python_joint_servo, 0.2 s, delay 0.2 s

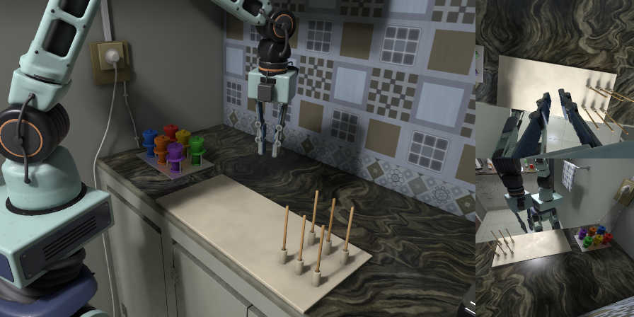R joints 57 22 16 98 -4 59 -43, 394 -332 215, 5 1 -100, 7 -100 -1, 22. Torso joints 390. Base. Camera -378 -642 560, 81 41 -42, 46 -89 2
arm.servo_j([0.990, 0.387, 0.284, 1.711, -0.073, 1.031, -0.755])
arm.gripper.move(0.022)
torso.move(0.390)
base.move(0.000, 0.000, 0.000)

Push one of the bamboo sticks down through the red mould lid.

arm.servo_j([1.090, 0.538, 0.253, 1.498, -0.134, 1.123, -0.827])
